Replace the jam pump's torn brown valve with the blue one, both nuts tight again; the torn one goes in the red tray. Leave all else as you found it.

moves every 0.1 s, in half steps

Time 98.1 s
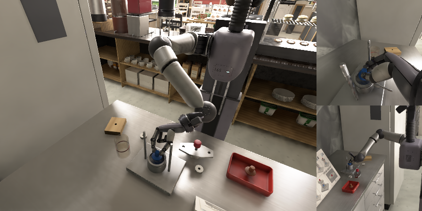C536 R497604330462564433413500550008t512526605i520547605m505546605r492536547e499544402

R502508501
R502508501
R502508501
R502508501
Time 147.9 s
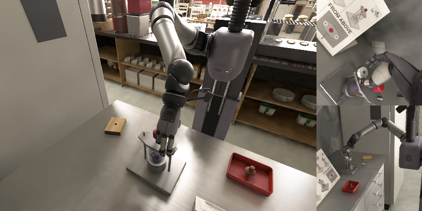C536 R506586321500600500464500407041t511511605i520565605m505564605r492534555e501517413

Rt503501500
Rt500504500
hold
hold
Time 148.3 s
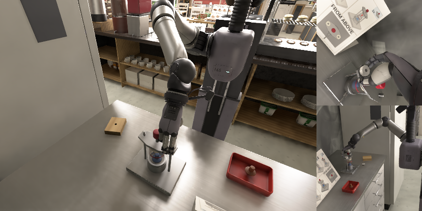C536 R507586322500600500464500407040t513512605i520565605m505564605r492534555e501516413

hold
hold
hold
R503480499
R505462504
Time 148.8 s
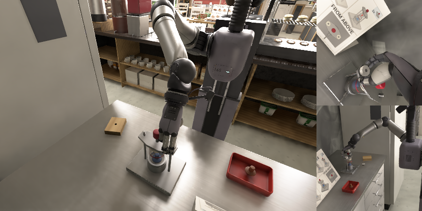C536 R507586322500600500464500407038t513513605i520565605m505564605r492534555e501516414

R511450528500504500500
R520456559500508500500
R527478591500512500500
R526506611500516500500
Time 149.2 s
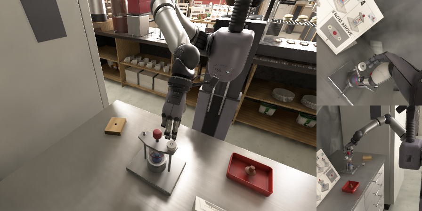C536 R509579328500600500461500408038t513513605i520565605m505564605r492534555e500510421

R508536615500518500500
R484556610500520500500
R456570594502520501500
R436578578503520499500
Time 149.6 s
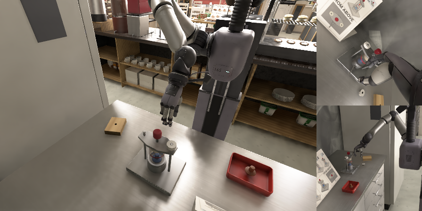C536 R507587350500600499450499414038t513513605i520565605m505564605r492534555e497506433

R423582563503520499500
R417582551502518501500
R414580540500518500500
R416572530500516500500
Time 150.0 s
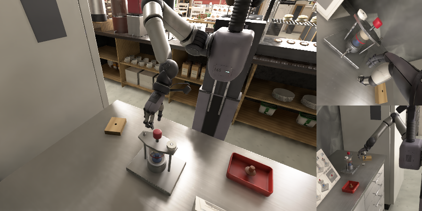C536 R492602360500600500440500420038t513513605i520565605m505564605r492534555e489513437

R430558520500512500500
R450540511501508503500
R473520505
hold
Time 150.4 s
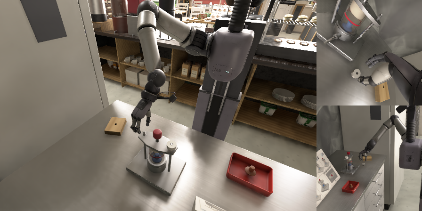C536 R482610362500600500435500424038t513513605i520565605m505564605r492534555e486518438

R500500500500500500500
hold
hold
hold
hold
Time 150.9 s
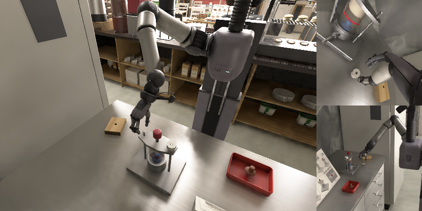C536 R481610362500600500435500424038t513513605i520565605m505564605r492534555e486519438

R507512499
R507526499
R507540499e486534487
R504546500e486536487
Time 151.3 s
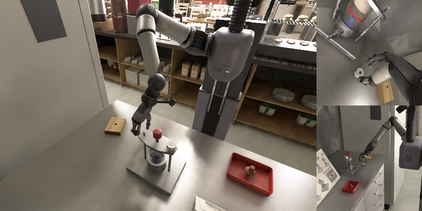C536 R482614362500600500435500424038t513513605i520565605m505564605r492534555e485521436

R504542502
R504536502
R504522500
hold
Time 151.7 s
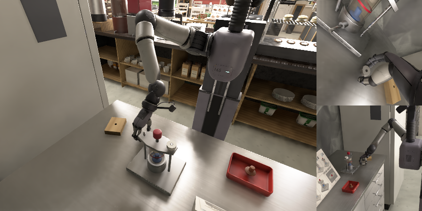C536 R482621362500600500435500424038t513513605i520565605m505564605r492534555e483526434

hold
Rt500505500i500496500m500495500
R502498501i500495500
Rt500505500i500495500m500495500
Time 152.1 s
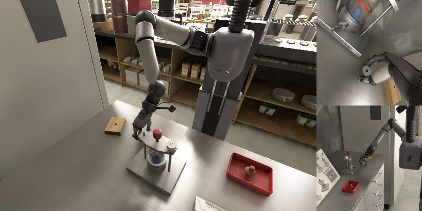C536 R482622362500600500435500424030t513517605i520561605m505560605r492534555e483526434

Rt499505500i500495500m500495500
Rt499505500i500495500m500495500
Rt500505500i500495500m500494500
Rt500501500i500494500m500500499
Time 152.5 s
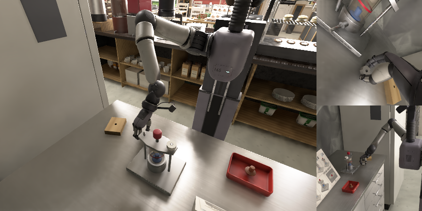C536 R482622362500600500435500424023t512520605i520556606m505556606r492534555e483526434

Rt500506499i500498500m500498499
Rt501512497i499497499m500496498r500500499
Rt502516496i499495498m500494498r500500497
R502496501t501511497i499495498
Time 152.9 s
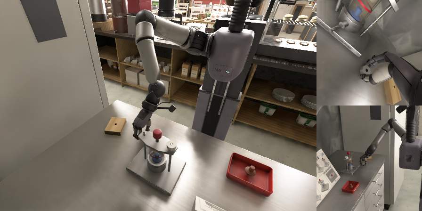C536 R482622362500600500435500424022t512522605i520556606m506556605r492534553e483526434

R503486499t501512497i499493498m499493498
R503474499r500500498
R503466499r500500498
R502468501r500500498
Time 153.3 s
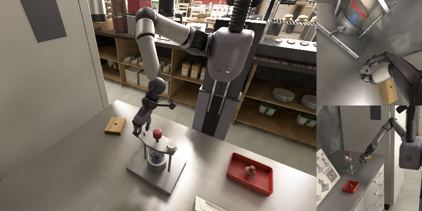C536 R483617362500600500435500424021t512522605i520556605m505556605r492534551e484524435

R502478501t502513497i499493498r500500498
Rr500501498
Rt501514496r500501498
hold
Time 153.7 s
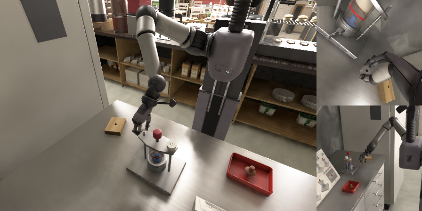C536 R482616362500600500435500424021t512522605i520556605m505555605r492535548e485522436

Ri499492498r500501499
Rm500493498r500501499
Rt502515496
R500498500r500501499
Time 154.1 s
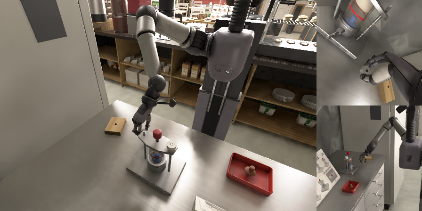C536 R482616362500600500435500424021t512522605i520556605m505555606r492536547e485522436

hold
hold
Rt502516496i498491498
hold
R503498499
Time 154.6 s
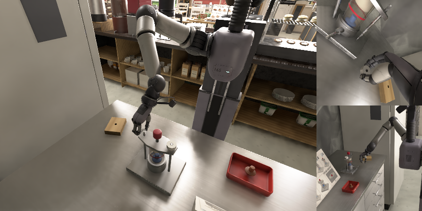C536 R482616362500600500435500424021t512522605i520556606m505555606r492536547e485522436

hold
R502490496
R504472491499496502500
R504446482499488502500
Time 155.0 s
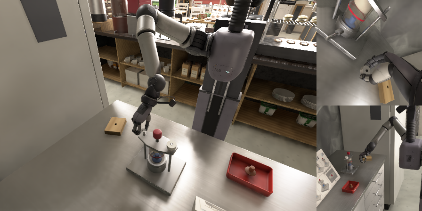C536 R482614362500600500435500424021t512522605i520556606m505555606r492536547e485521436

R508416470500482500500e523452513
R511394463500476500500e530444517
R516380457500472500500e532446516
R522386446500472500500
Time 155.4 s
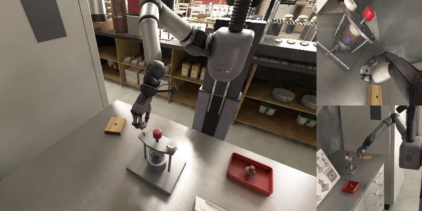C536 R484597356500600500446500416021t512522605i520556606m505555606r492536547e490512438

R527402426500474500500
R525422412500474500500
R512434401500474500500
R501456416500478500500
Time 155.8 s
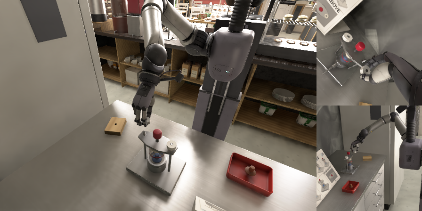C536 R487582341500600500461500408021t512522605i520556606m505555606r492536547e493510433

R496490445
R500512473
hold
R504504497t501515496i499491497
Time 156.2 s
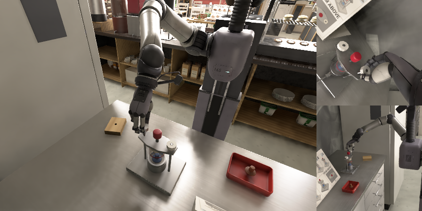C536 R487581334500600500466500406021t512522605i520556606m505555606r492536547e493514427

R502500501
hold
hold
hold
R502498501500498500500
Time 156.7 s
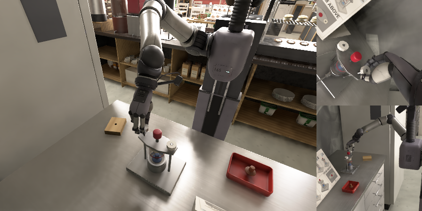C536 R487581334500600500466500406021t512522605i520555605m505555606r492536547e493514427

hold
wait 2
R504498500
hold
R504500500
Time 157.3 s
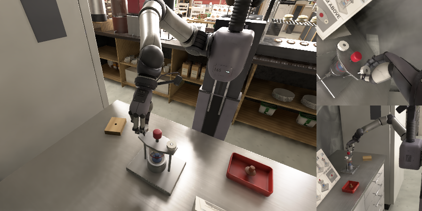C536 R487581334500600500467500406021t512522605i520555605m505555606r492536547e493514427

R504504500
R504506500
R504506500
R504504502
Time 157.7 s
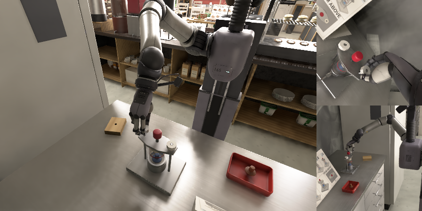C536 R487583334500600500467500406021t512522605i520555605m505555606r492536547e493514427

R502504501
R502506501
R502510501
R504512502
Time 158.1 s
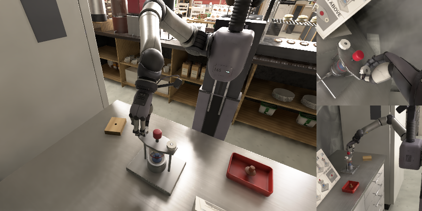C536 R487584334500600500467500406021t512522605i520555605m505555606r492536547e493515427

R504510500
R504508500
hold
R504502502
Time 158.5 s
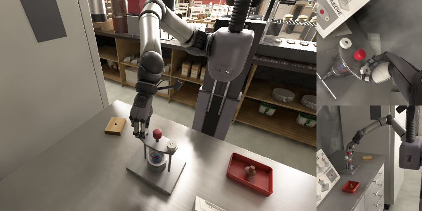C536 R487586334500600500467500406021t511522605i520555605m505556606r492536547e493515426

hold
hold
R504498502500534500500
R504498502500568500500
R504498500500590500500
